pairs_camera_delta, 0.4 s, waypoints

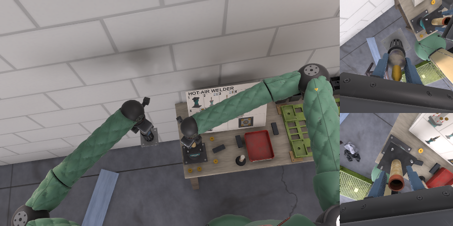R 111 137 1416, 12 37 92, 61 -76 23, 46. L -112 71 1271, 12 37 92, 78 54 -32, 37. Camera 1621, -11 -37 -92

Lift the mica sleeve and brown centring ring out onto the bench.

R: position x=+1 y=+2 z=+4 rotation rx=+0.0 ry=+0.1 rz=+0.0 grip=-34 | L: position x=+0 y=+0 z=-1 rotation rx=+0.0 ry=+0.1 rz=+0.0 grip=-8
